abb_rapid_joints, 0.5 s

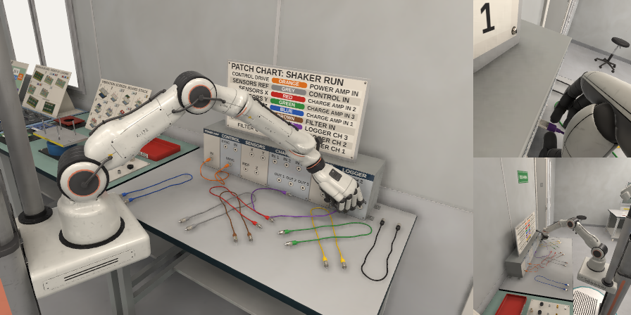R joints 12 52 73 -63 35 99, 851 -235 41, 32 7 -95, 32 -95 3, 7, tips 24 46 155, 25 87 157, 9 62 103, -14 58 89, -31 57 80. Torso joints 501. Base. Camera -87 -875 705, 54 74 -41, 82 -58 3
MoveAbsJ [11.7,51.5,73.4,-63.4,35.1,99.1], vmax, fine, tool0;
g_MoveTo 7.0;
Set_thumb [24.2,46.1,154.9];
Set_index [25.3,87.2,156.8];
Set_middle [9.1,61.7,102.7];
Set_ring [-14.0,58.4,89.1];
Set_little [-31.2,57.1,80.2];
Set_torso [501.4];
Set_base [0.0,0.0,0.0];

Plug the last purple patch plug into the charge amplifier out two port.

MoveAbsJ [12.6,46.3,79.2,-63.8,34.0,99.5], vmax, fine, tool0;
g_MoveTo 6.9;
Set_thumb [24.4,46.2,154.9];
Set_index [25.4,86.7,156.7];
Set_middle [8.7,61.3,104.9];
Set_ring [-14.0,57.2,93.1];
Set_little [-30.7,56.0,84.1];
